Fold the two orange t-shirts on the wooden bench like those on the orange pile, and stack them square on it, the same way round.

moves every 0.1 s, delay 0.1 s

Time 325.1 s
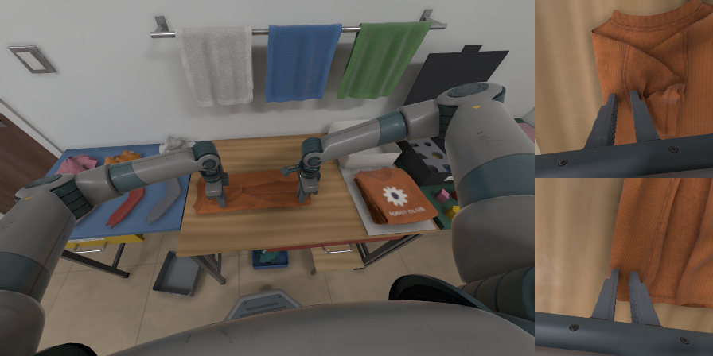C552 R535668353500600500488500599017e608559340 L456667348501600500488501599021e383592306

R499500502 L499499505
R499500502500500500504 L498499505500500500508
R500501502 L498498505
R500501503500500500505 L498499505501500500508
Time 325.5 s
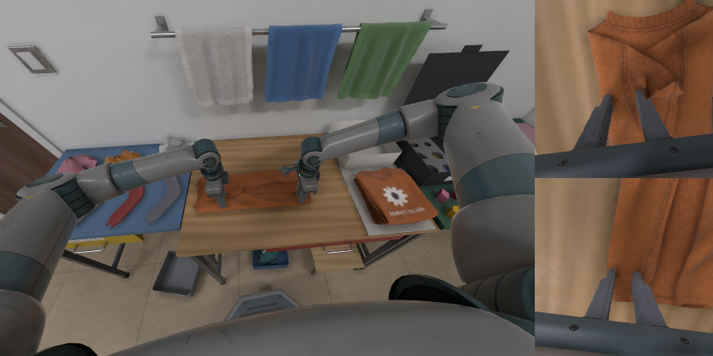C552 R535669354500600500488500599026e608559340 L456667350501600499488501599037e383592306

R500501503 L499500505
R499501502501500500504 L499501505500500500508
R499501502 L499501505
R499501502500500500505 L498501505500500500509
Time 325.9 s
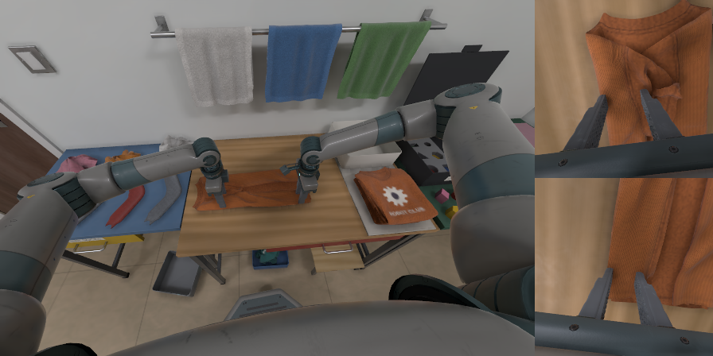C552 R535669355500600500488500599035e608560341 L456667352501600499488501599053e384592307

R499501502 L498501505
R499501502500500500504 L498501505501500500508
R499501502 L499501505
R500501502501500500505 L499501505500500500508
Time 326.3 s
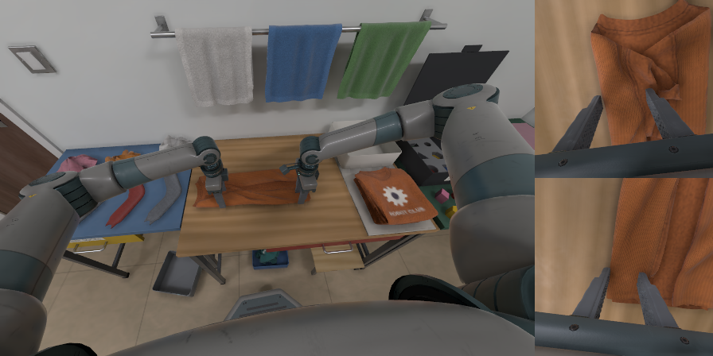C552 R535670356500600500488500599044e607560341 L455668354501600500488500599070e384592307

R500501502 L499501504
R500501502500500500504 L499500505500500500509
R500501502 L499499505
R499501502500500500505 L499500505500500500508
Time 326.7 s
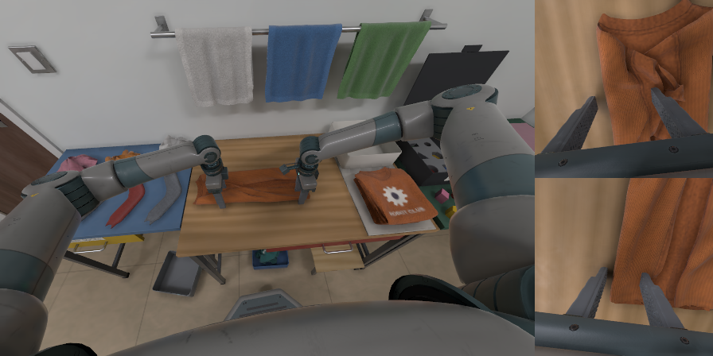C552 R535671357500600500488500599058e607560341 L455668356501600500488500599095e385592308

R499501502 L498500505
R499500503500500500504 L498501505500500500508
L498500505
R500500502500500499505 L499500505500500500508
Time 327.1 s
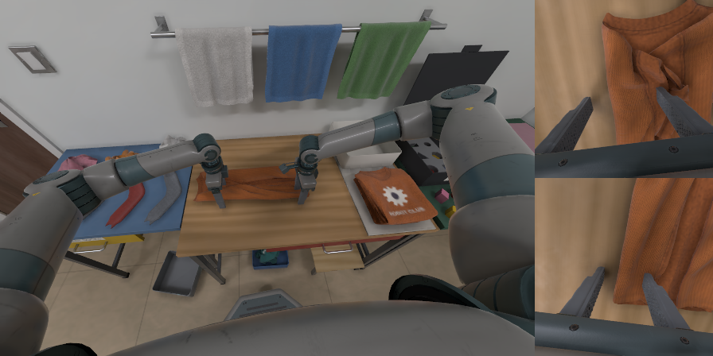C552 R534671358499600500488500599067e606560341 L454669358501600499488501599111e386592308

R500501502 L499500505
R500501503500500500505 L498500505500500500509
L498500505
R500500502499500500504 L498500504501500500508
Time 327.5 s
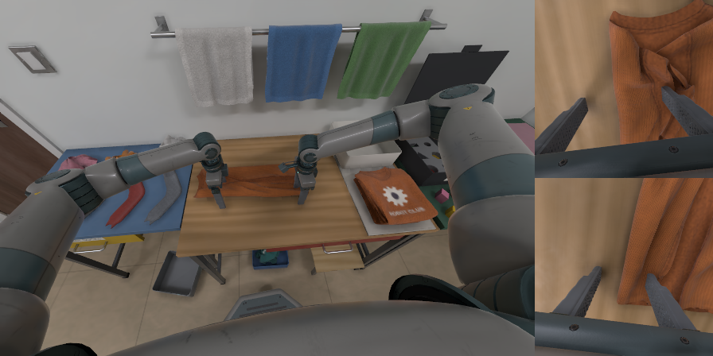C552 R534671359500600501488499599072e606560341 L454669360501600499488501599120e387592309

L499500503
L499501501
R500501499
hold
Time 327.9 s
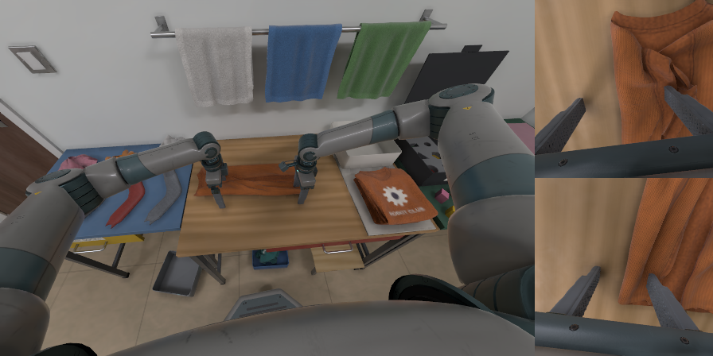C552 R534671360500600500488500599075e606560342 L454669361501600500489500599128e387592309

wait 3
R501495499 L500494499
R501489499 L500488499499499501500
R501483499 L500481499
R500479499500500500493 L500476499499500500485
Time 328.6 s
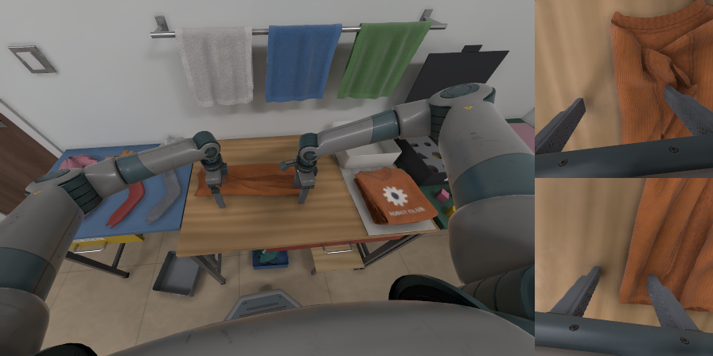C552 R534669360500600500488500599076e606559341 L454667361500600500488500599128e387590309

R500477499500500501500 L499472500501500498500
R501477501500500502486 L497470502503500496460
R505479505500500505500 L491469509506500492500
R510480511499500506488 L486469516508501490473
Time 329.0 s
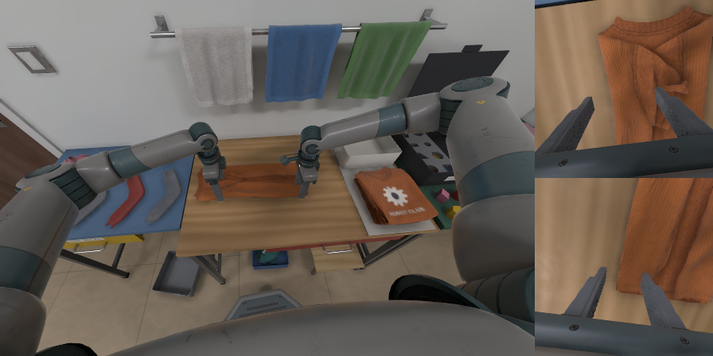C552 R535662360498600500488500599054e610555340 L453658361503600502488499599083e383586308

R516483516499500507500 L479470523509501488500
R518485519499500507493 L476472527508501489483
R518489519499500506500e518496489 L476476528507501490500
R516491518500500505500e514497491 L479480525506501491500e485492490
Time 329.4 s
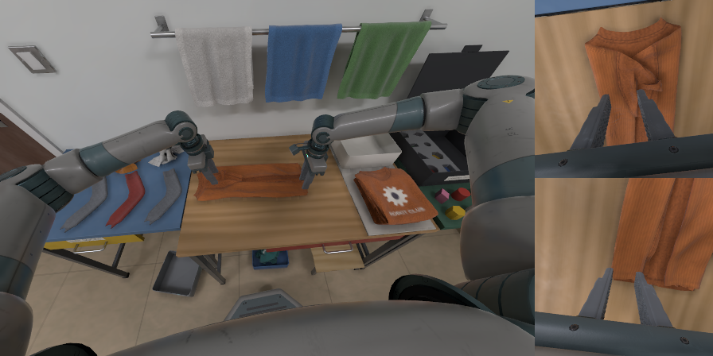C552 R540656366490600499488500599035e618553335 L446648370516598511488491599040e374583303

R511495512500500503500e506498496 L486488516
hold
L498498501
R500499499 L500499499501500500500
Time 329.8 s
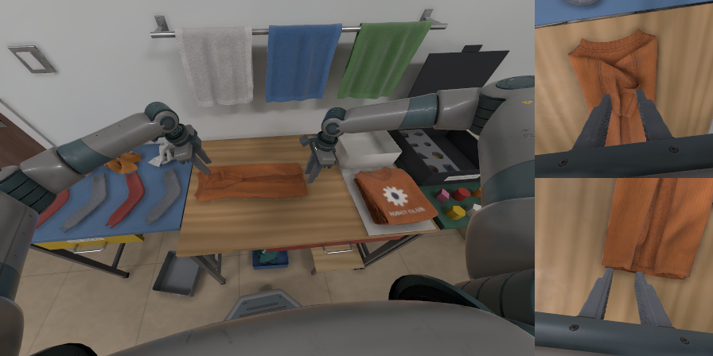C552 R543654370486599498488500599035e620552333 L442644375522596515488487599040e371581301

hold
L500499499
L501500498500499501493
L509508496499497503500
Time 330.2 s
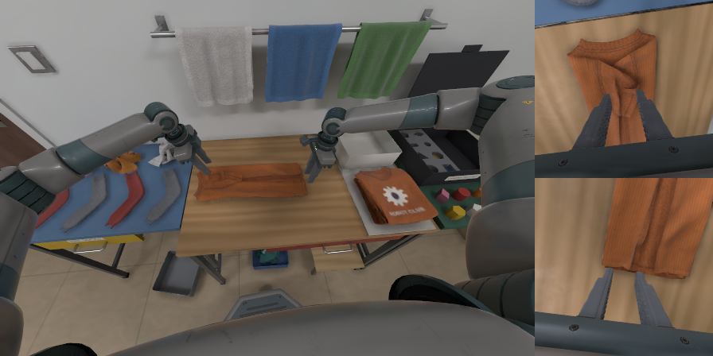C552 R543654370486599498488500599035e620552333 L442644375522596516488487598040e371581300

L519517494499494506486
L525524493499492509500
L524524494499491510493
L520523496498491510500
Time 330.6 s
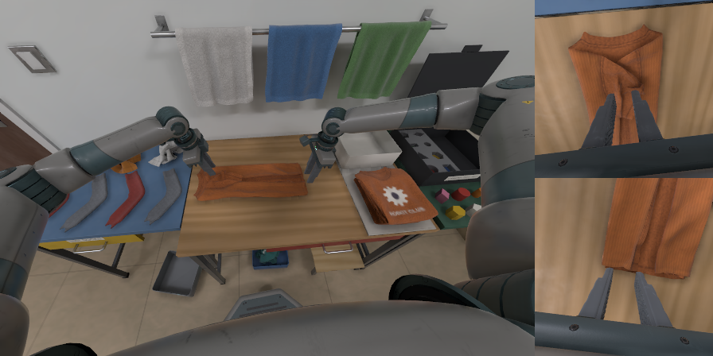C552 R543654370487599498488500599035e620552333 L448650374514598516482487598019e378584305

L516522497498491510494
L511521498498492510500
L508520499499492509500
L503519501
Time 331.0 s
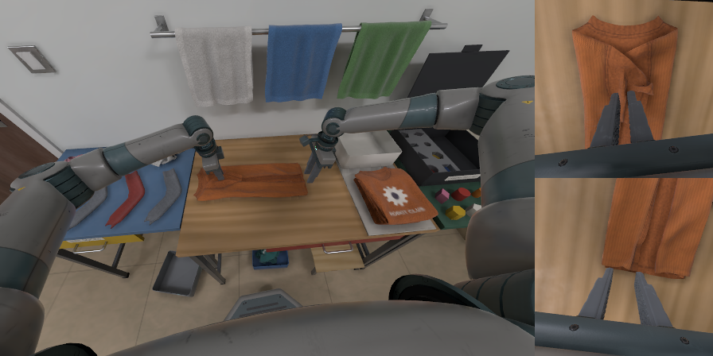C552 R543654370487599498488500599035e620552333 L453658373501599514474487596013e387587311

L500518503500497503500
L497516505
L497512507
L497507509
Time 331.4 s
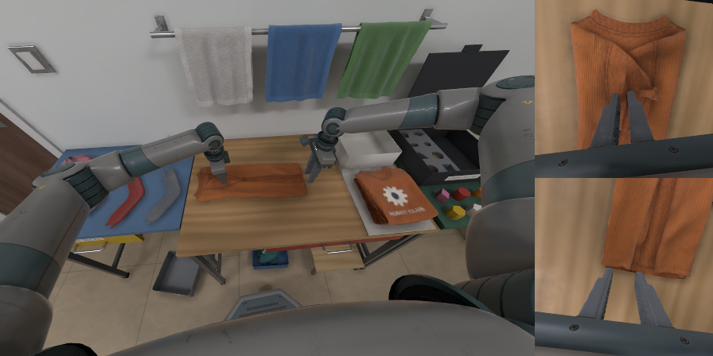C552 R543654370486599498488500599035e620552333 L453664374496599513471486595013e390590312

L497503511
L495501513
L493500516
L492499517
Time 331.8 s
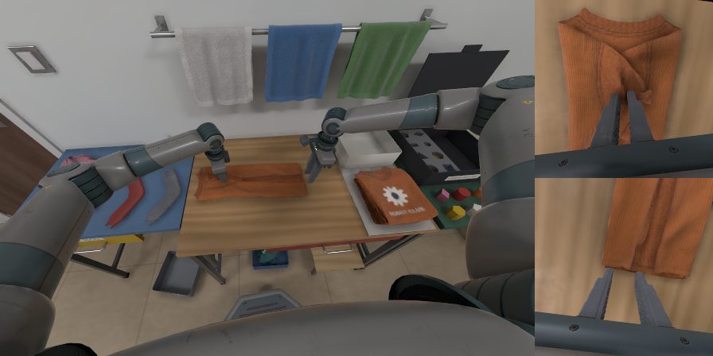C552 R543654370486599498488500599035e620552333 L452666379496599513471486595013e392590313

L492499518
L492499518
L492499518
L492499516
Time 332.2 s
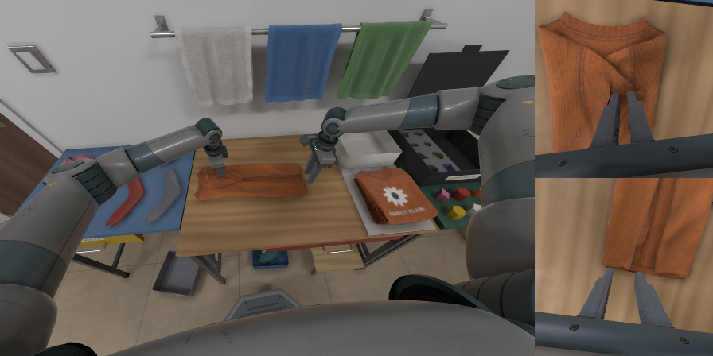C552 R543654370486599498488500599035e620552333 L450666385496599513471486595013e395589314

L492499514
L493499511
L495497509
L497492506
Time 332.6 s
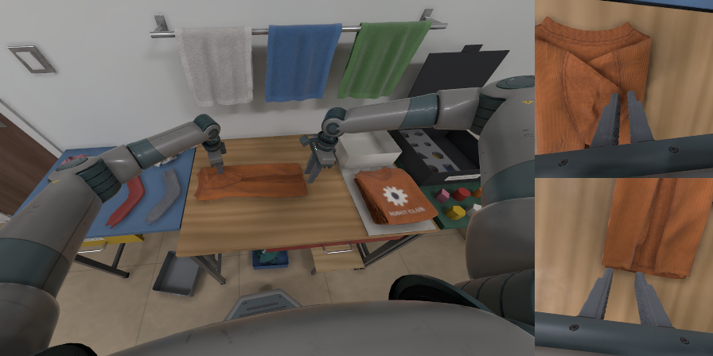C552 R543654370486599498488500599035e620552333 L447666390496599513471486595013e396588315

L498486504500500500503
L498478502e500486505
L498475500
L498480500
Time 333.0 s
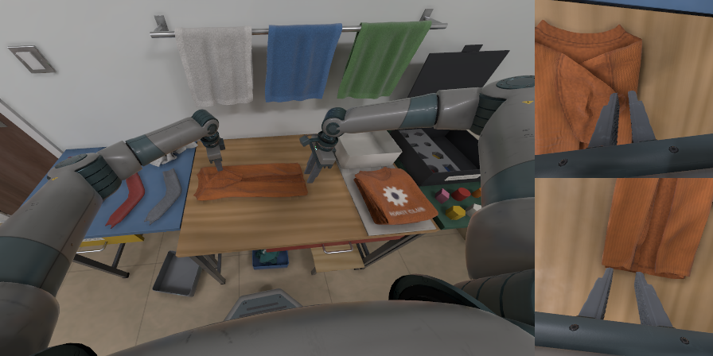C552 R543655370486599498488500599035e620552333 L446662392496599513471486595016e396585317

L499489499
hold
hold
hold
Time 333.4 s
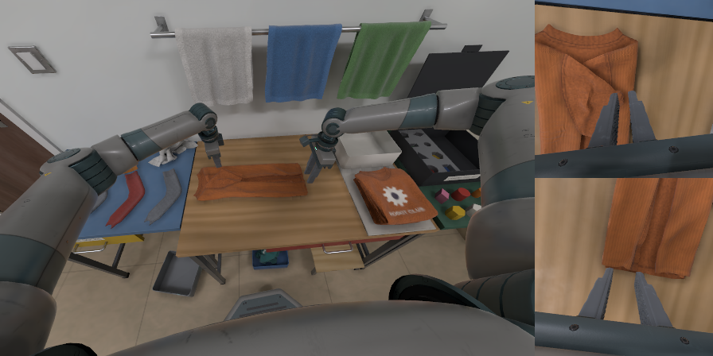C552 R543655370486599498488500599035e620552333 L446658392496599513471486595016e395583317

R499497498500503500500 L504496497500504500500
R498496496500506500500 L509493495500507500500
R497495495501510501500 L515489493499511500500
R497495494501512501500 L519488492499513500503
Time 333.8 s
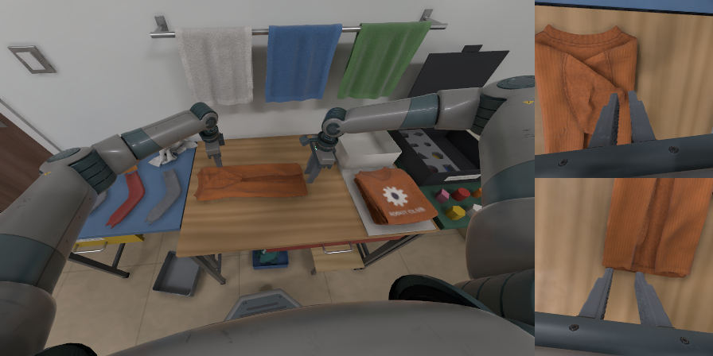C552 R543654369486599499494500600035e621552333 L449656391497599513477487596016e396583317

R496494494501513501500 L521487491498515500500
R496493494500514501500 L523486491498516500500
R495493494500515501500 L525486491497517500500
R496492494501516501500 L527485491498519500505
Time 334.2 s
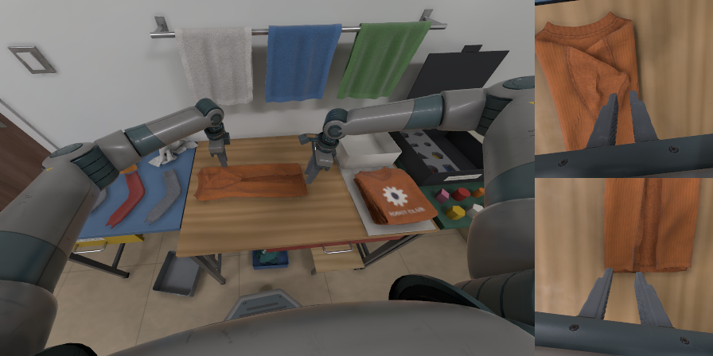C552 R542652367485599502510499599035e622552332 L457652389499599511496489599019e398580319

R495492493501517500500 L529486491497520500500
R495492492501518500500 L530485492498521500500
R494491492501519501500 L532487494498521500500
R494491492501520501500e500497500 L533488496498522500503
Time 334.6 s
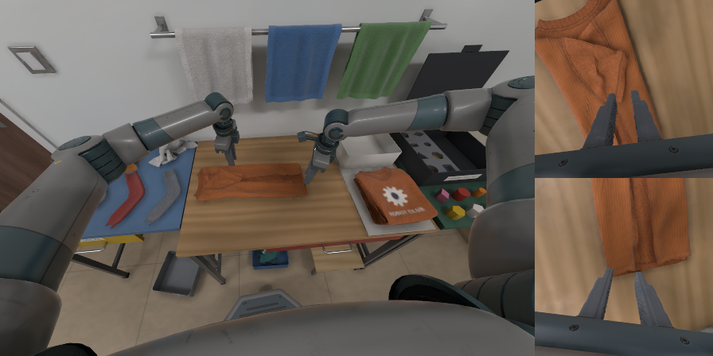C552 R540649365485599507534498594035e623551331 L469647386501600508523492597027e404578322

R495491492501520501500e499498501 L534489497499522501500
R495491491500520501500e499497501 L535489497499523501500
R494491491500521501500e498500502 L536490497500523501500
R494491491501521501500e498500502 L536490497500523502500
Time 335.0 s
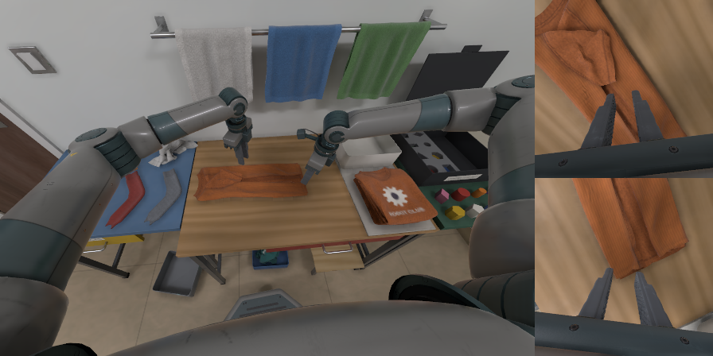C552 R538647363486598511554498584035e623551331 L479644386502600506546494589027e413575326

R493491492501521501500e496500503 L537490497500523502500
R494491492501521501500e497498503 L538490498500523502504
R494490492501521501500 L538490499500523501500
R494490491501521501500 L538491499500523501500
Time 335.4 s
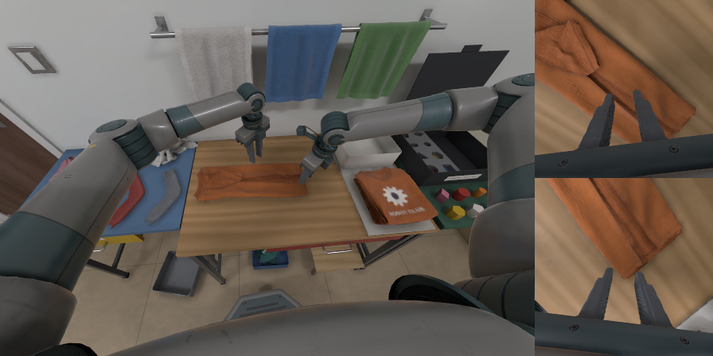C552 R536644360488598515573498568035e622550331 L492641385501600505569495573031e424572329

R494491491501521501500 L537492499500523501500
R494491491501521501500 L536492500501522501500
R494491492501520501500 L536492501501521501500
R495492492500519501500 L535493501501521501503
